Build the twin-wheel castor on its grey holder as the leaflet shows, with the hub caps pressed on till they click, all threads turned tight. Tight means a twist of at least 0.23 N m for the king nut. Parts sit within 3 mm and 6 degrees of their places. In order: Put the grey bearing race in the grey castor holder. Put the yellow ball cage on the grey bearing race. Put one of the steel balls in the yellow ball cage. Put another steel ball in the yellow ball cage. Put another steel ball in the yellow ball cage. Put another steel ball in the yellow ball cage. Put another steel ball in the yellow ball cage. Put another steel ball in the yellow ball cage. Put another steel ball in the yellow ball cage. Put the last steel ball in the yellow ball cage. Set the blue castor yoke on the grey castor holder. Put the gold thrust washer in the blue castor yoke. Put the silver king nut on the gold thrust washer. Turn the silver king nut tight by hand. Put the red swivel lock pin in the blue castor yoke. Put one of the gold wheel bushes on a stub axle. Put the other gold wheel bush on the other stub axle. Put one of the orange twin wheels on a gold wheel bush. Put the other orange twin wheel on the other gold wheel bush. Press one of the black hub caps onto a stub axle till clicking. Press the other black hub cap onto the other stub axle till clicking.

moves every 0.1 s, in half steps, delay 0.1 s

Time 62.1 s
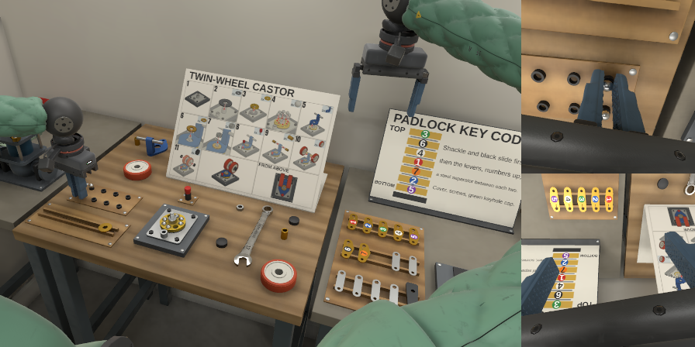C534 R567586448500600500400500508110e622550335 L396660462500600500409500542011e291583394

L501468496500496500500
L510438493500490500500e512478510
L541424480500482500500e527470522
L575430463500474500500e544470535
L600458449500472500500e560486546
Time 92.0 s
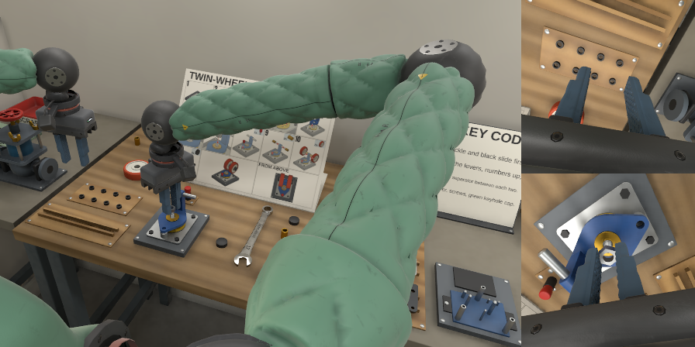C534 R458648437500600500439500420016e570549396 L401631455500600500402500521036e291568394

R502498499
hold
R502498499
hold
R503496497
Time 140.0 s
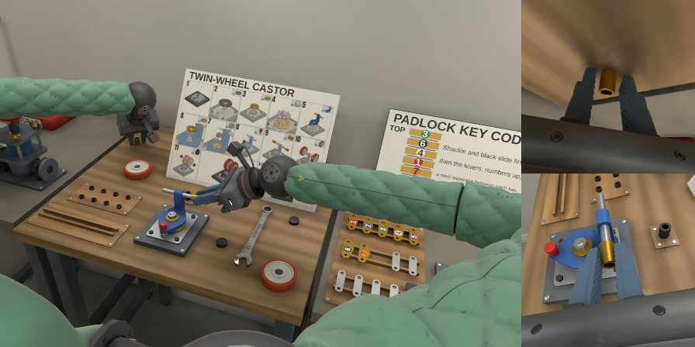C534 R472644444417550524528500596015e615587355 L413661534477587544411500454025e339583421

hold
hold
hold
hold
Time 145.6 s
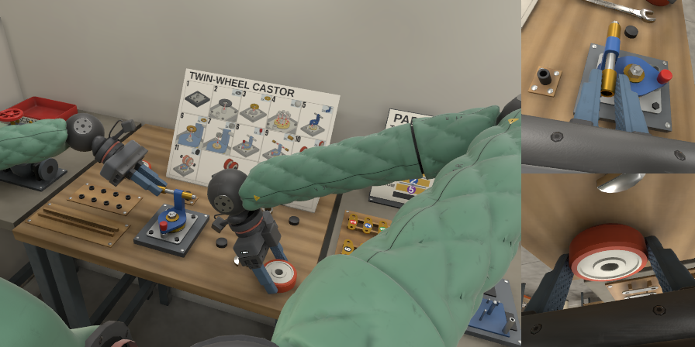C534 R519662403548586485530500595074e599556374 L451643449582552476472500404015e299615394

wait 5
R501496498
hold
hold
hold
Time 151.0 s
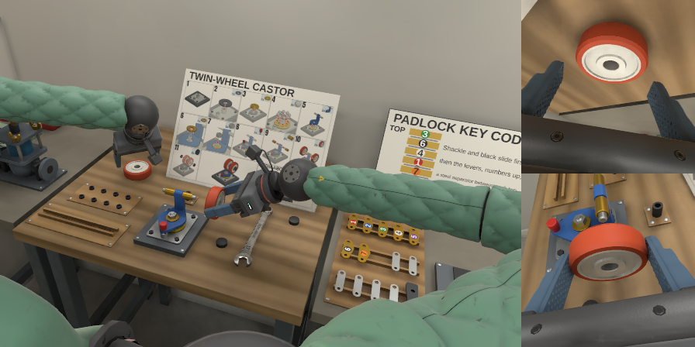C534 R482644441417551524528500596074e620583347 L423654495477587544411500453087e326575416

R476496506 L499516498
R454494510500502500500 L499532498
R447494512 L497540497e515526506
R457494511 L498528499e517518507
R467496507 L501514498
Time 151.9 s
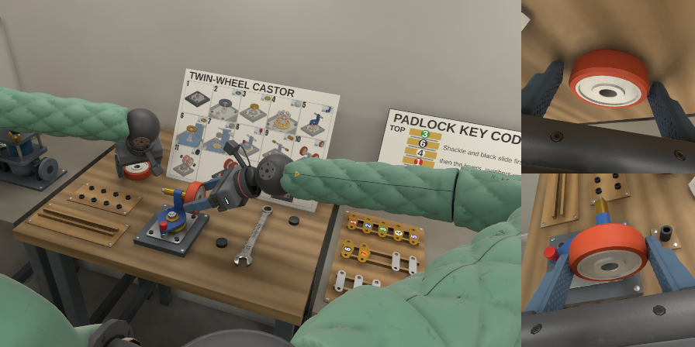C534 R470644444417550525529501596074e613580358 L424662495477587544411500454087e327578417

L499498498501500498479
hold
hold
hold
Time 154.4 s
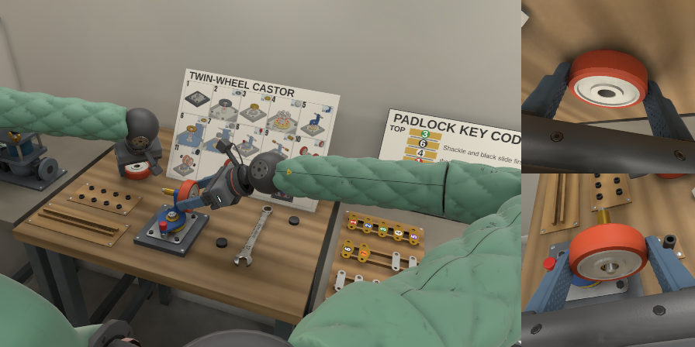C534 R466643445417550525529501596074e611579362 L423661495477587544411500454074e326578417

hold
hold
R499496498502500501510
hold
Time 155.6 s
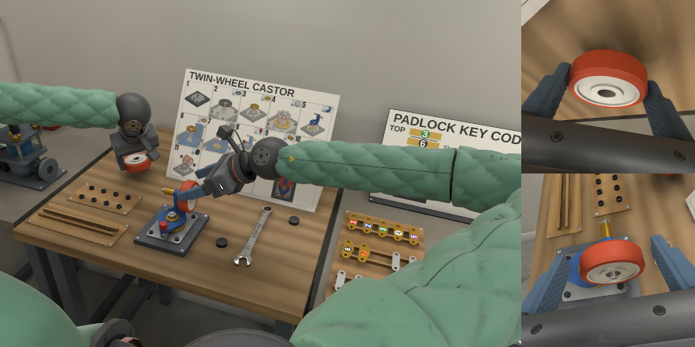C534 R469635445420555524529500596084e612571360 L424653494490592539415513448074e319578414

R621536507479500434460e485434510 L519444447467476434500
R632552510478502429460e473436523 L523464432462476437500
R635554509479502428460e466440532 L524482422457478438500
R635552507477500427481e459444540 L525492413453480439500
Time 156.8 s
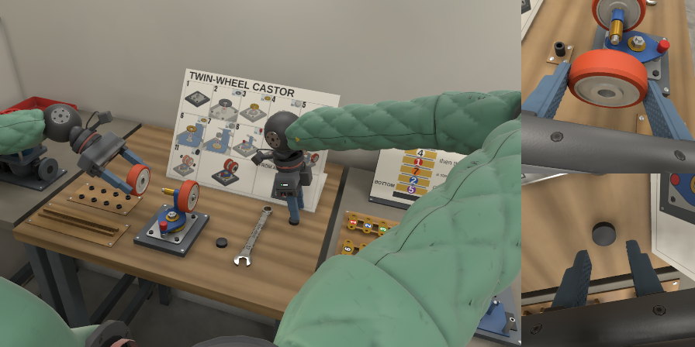C534 R532657450524597493530500595037e601552370 L438642454582552477472502404074e292611390

hold
hold
R499498498
hold
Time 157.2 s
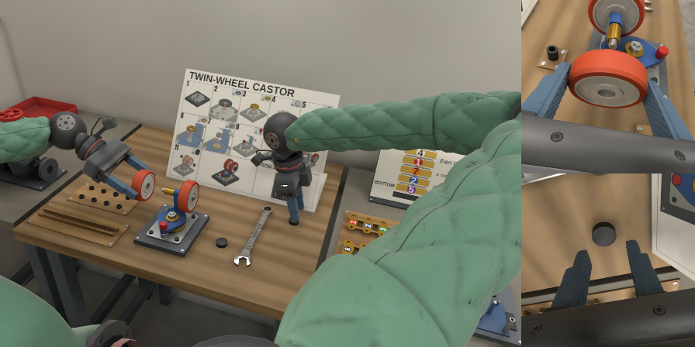C534 R532657450525597493530500595037e601552371 L441643452583550475472500404074e293613390

R501500498 L501498498
L502498499
R501500498 L502498499
R501498498
hold
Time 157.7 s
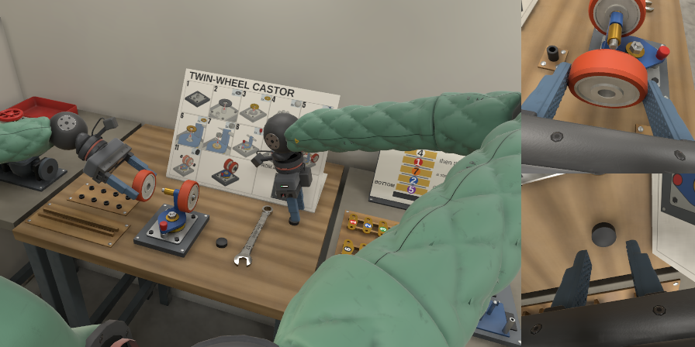C534 R532657450525597493530500595037e601552371 L441644453583550475471500404074e294613390

hold
R497508497 L522496490
R495518496 L544496483
R497524497 L551496481
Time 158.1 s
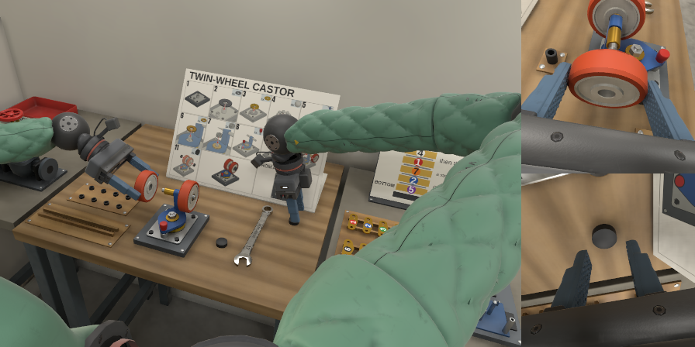C534 R532658450525597493530500595037e601553371 L442644452583550475471500404074e294614391

R501520498 L541496487
L530496488
L522494490
L510494494
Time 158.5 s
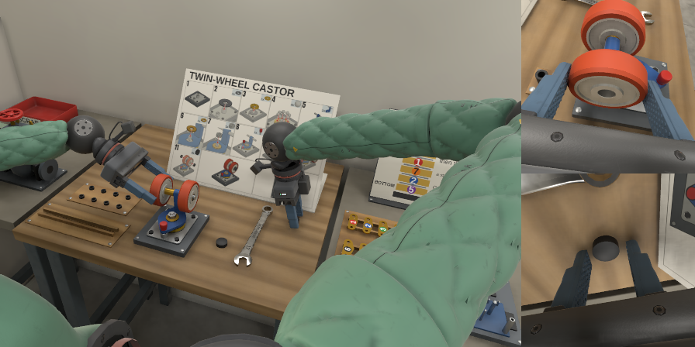C534 R532662450525597493530500595037e600555372 L452644449583550475471500404074e299615394

hold
R499498498
R499498498498500499480
hold
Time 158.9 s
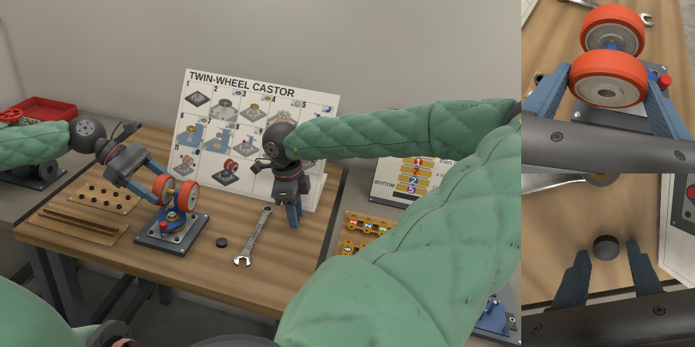C534 R532662449525597493530500595037e600555372 L453643449583550475471500404074e300615395

hold
hold
hold
R501496498502500501492
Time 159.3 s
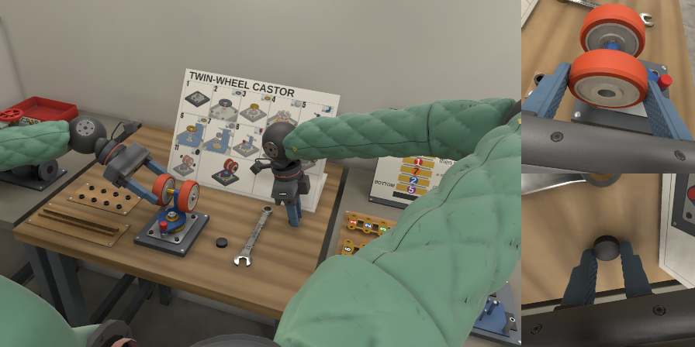C534 R532662449525597492530501595025e600555372 L453643449583550475471500404074e300615395

hold
hold
hold
hold
hold
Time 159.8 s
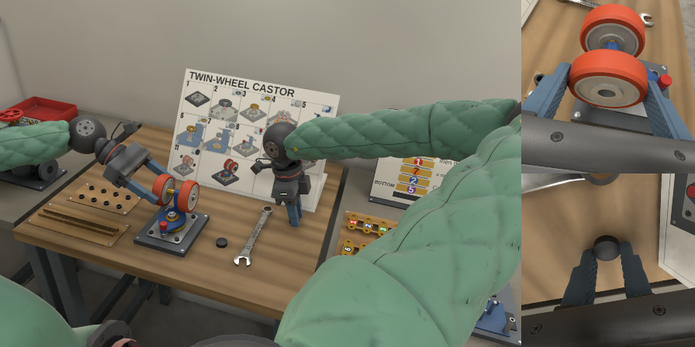C534 R532662449524597493530500595025e601555372 L453643449583550475471500404074e300615395

R496496499
hold
hold
R501496498
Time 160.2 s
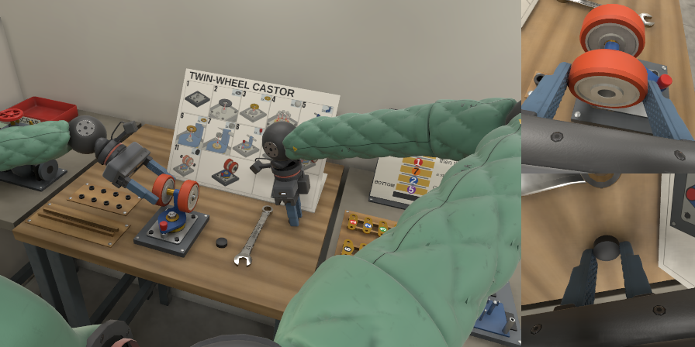C534 R532662450524597493530500596025e600555372 L453643449583550475471500404074e300615395

hold
L501498496
L512498493
L524496490
L521496491
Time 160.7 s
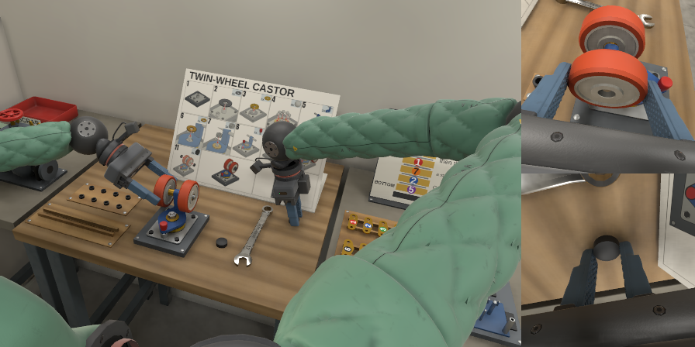C534 R532662450524597493530500595025e600555372 L455644448583550475471500404074e300615395

hold
hold
hold
hold
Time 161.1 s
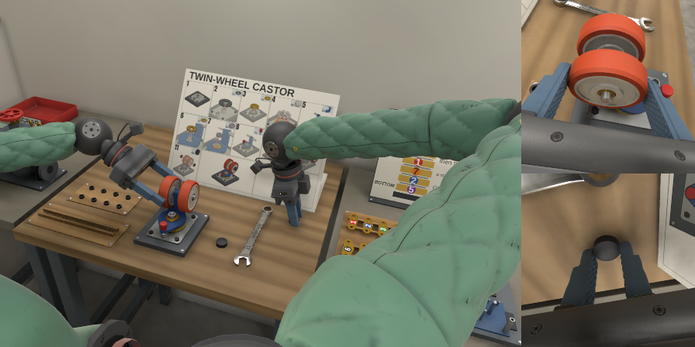C534 R532662450524597492530500596025e600555372 L457644448583550475471500404074e302615397

hold
L498496499
hold
hold
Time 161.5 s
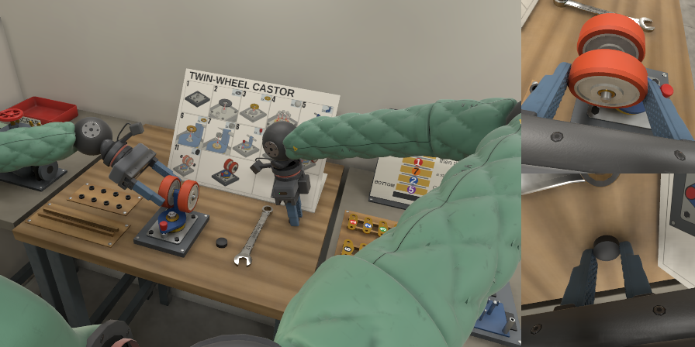C534 R532662450524597493530500595025e600555372 L457643448583550475471500404074e302615397

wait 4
L499496498500500500510
L499496498500500500509
hold
hold
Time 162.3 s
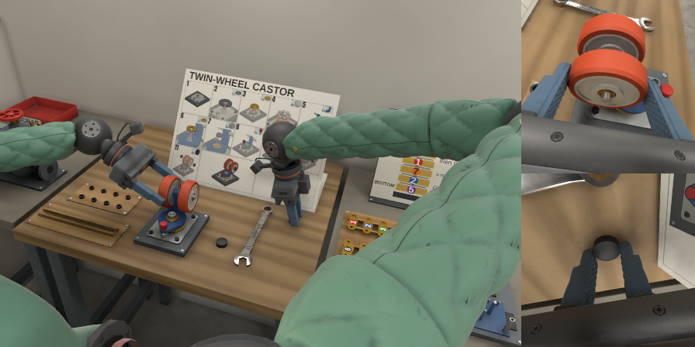C534 R532662450524597492530500595025e600555372 L457643448583550475471500404080e302615397

R496484499501500504500 L499488498
R492460498504500514500 L499466498e504488507
R480436498510500532500 L490440497e498474508
R460422495516500554500 L474424497e487470501
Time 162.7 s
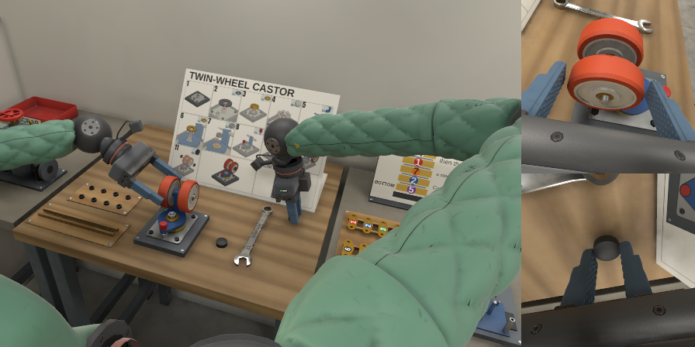C534 R531659450521598494530500596025e602554370 L457641448583550475471500404083e302613397

R434428492520500570500 L447434497e468478482
R408448486522500575500 L413464498e450488463
R388470485524500577500 L387490501e438498447
R382484483524500577500 L383504502e442502446
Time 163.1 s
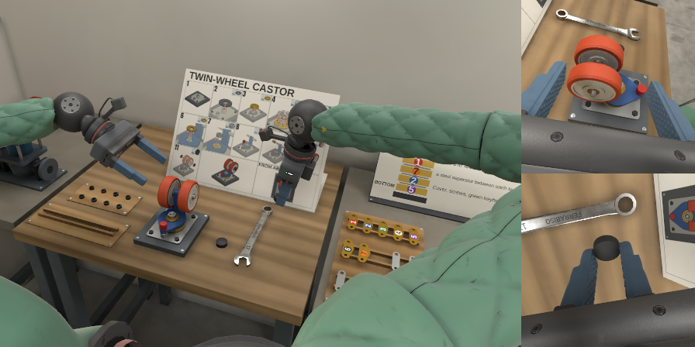C534 R519645448477597507529501596025e615560354 L446629447583550476472500404083e294607392

R386488484522500575500 L402506501e453502453
R401488482520500568500e513574485 L436510498e475506472
R415486484518500561500e504570493 L465512498e489508487
R429488486516500552500e501574496 L482510497
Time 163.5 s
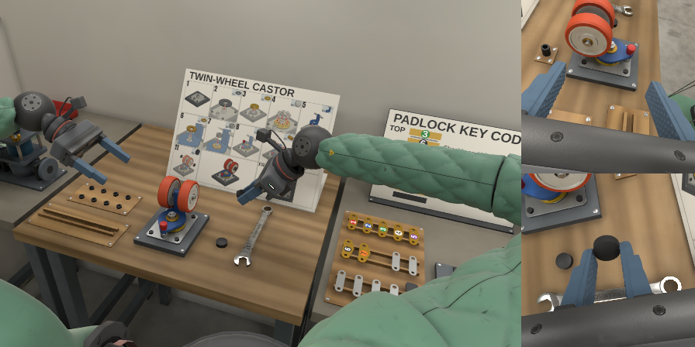C534 R496643445433571520529501596025e620574347 L426630448583550475472500404083e282606382

R439492489514500546500e495574503 L492504498
R445494489514500539500e492574506
R445496489512500537500e491588504
R450506492510500532500e483596508
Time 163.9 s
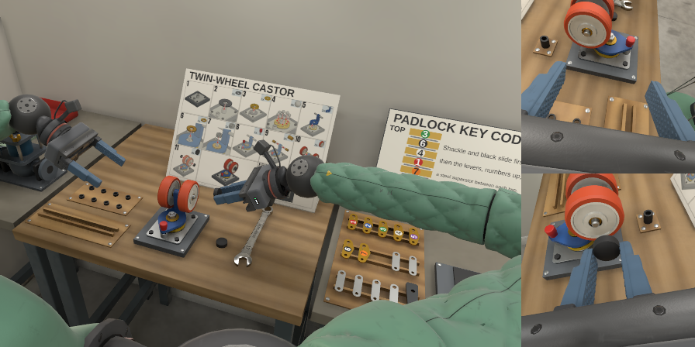C534 R483641443414544525528500596025e621586345 L424632448583550475471500404083e281606380

R458516501507500525500e478588512
R470520502504502514500e480570513
R487510503e487540509
Re492516508
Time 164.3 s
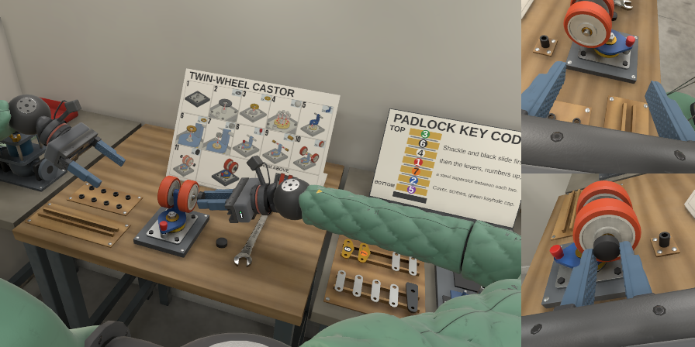C534 R475644443408527527528500596025e618602346 L424632448583550475471500404083e281607380

R499496498
hold
R494498498
R489498503500498500500
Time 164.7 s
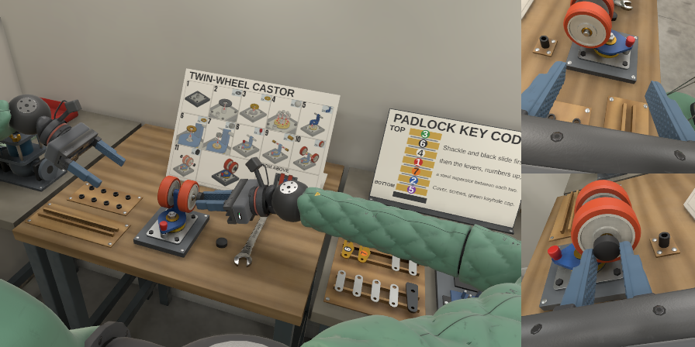C534 R474644443408526528529500596025e618604346 L424632448583550475471500404083e281607380

R484498504
R482498503
R483498501
R483496501 L499496498
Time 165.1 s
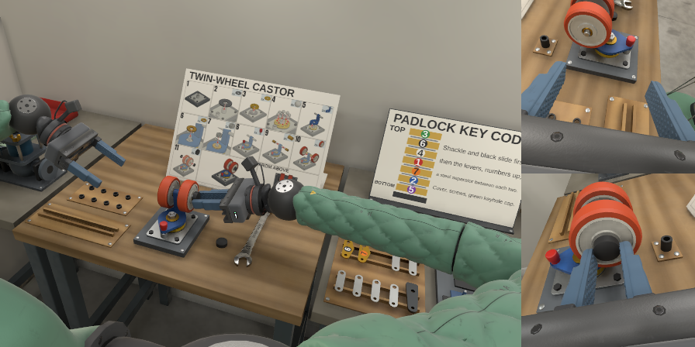C534 R471645444407526527528500596025e616604348 L424632448583550475471500404083e281607380

R481498501e487496525
R476498504e483496531
R476498504e482504528
Re485506523
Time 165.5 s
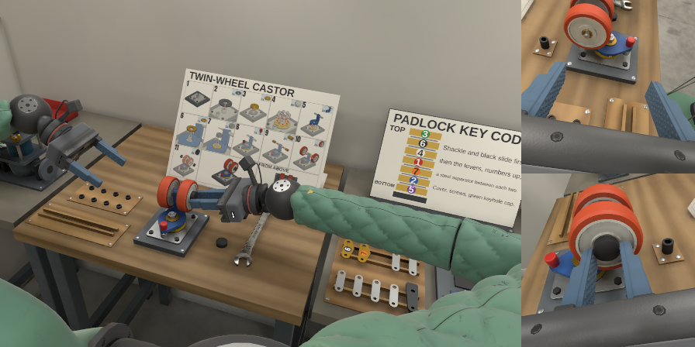C534 R470645444407526527528500596025e616602350 L425632448583550475471500404083e281607380

R479498502
hold
hold
R485498500
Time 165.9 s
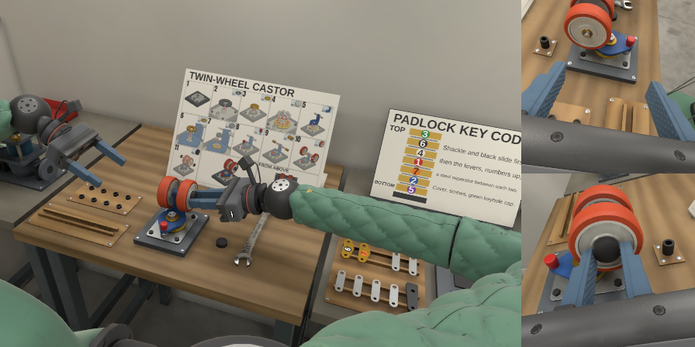C534 R470645444407526527528500596025e615602351 L424632448583550475471500404083e281607380

R493498496
R502498494
R508496492
R509496490
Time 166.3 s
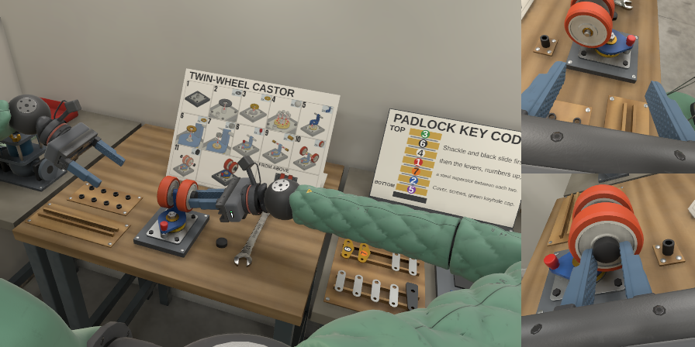C534 R470645444407526527528500596025e616602350 L424632448583550475472500404083e281607380

hold
hold
hold
hold
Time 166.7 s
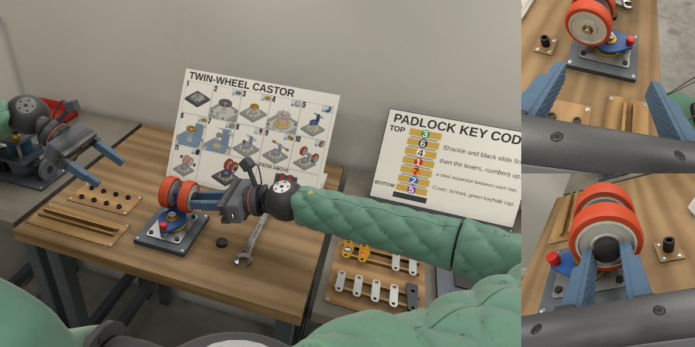C534 R471645443408526528529500596025e616602349 L424632448583550475472500404083e281607380

R501496498500500500500
hold
hold
hold
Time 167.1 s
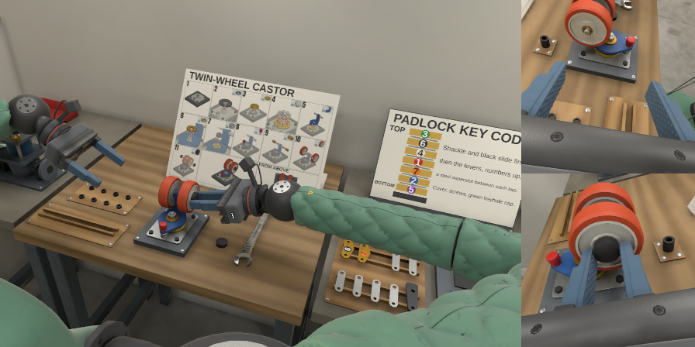C534 R471645443408527528529500596025e616602349 L424632448583550475471500404083e281607380

hold
R501496498500500500500
hold
hold
hold
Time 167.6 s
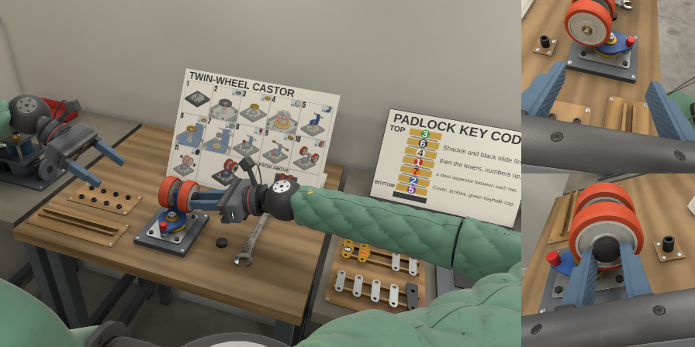C534 R471645443408527528529500596025e616601349 L424632448583550475471500404083e281607380

R501498498500500500510
R501498498500500500509
hold
hold
R505488495502498499500
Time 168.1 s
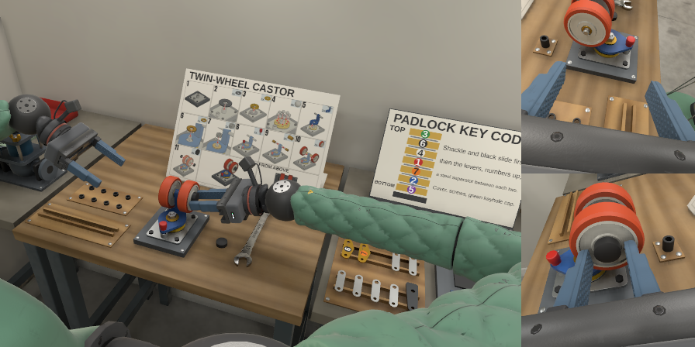C534 R471645443408527528529500596034e616601349 L424632448583550475471500404083e281607380

R519464491502496494500
R528442489504496487500
R524430490506496479500e510420503
R515428492506494473500e504420509
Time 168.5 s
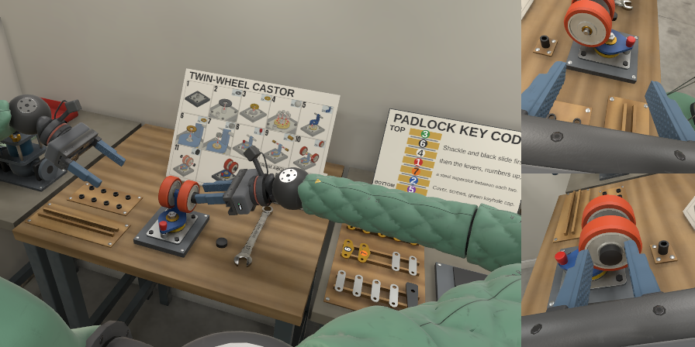C534 R475637442409532527527496596034e619594348 L424632448583550475471500404083e281607380

R512426495507494469500e499428512 L501496498500500500460
R515408492507490460500e497438512 L514486496506500508460
R525392486509488455500e496450507 L532470488515500521460
R548396464508484448500 L565468477523500536475
